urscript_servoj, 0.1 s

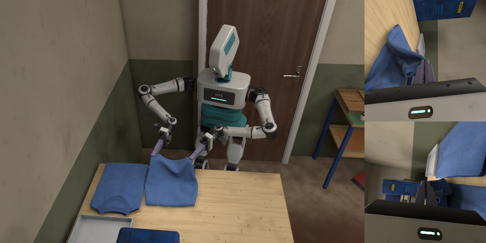R joints 89 55 -108 119 -6 -66 10, 635 -248 176, 98 -5 -18, -18 -6 -98, 4. L joints 85 25 -106 115 -7 -69 18, 581 -33 173, 91 -37 -16, 19 5 98, 3. Torso joints 296. Base. Camera 1670 354 1387, -72 -29 -63, -35 93 -3
servoj([1.5563, 0.9669, -1.8905, 2.0704, -0.0967, -1.1502, 0.1689]) # right
rq_move(246) # right
servoj([1.4856, 0.4321, -1.8430, 2.0089, -0.1288, -1.2003, 0.3177]) # left
rq_move(250) # left
set_torso([0.296])
set_base([0.000, 0.000, 0.0000])

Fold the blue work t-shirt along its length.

servoj([1.5548, 0.9729, -1.8908, 2.0791, -0.1009, -1.1537, 0.1694]) # right
rq_move(251) # right
servoj([1.4865, 0.4371, -1.8427, 2.0191, -0.1294, -1.2058, 0.3160]) # left
rq_move(255) # left
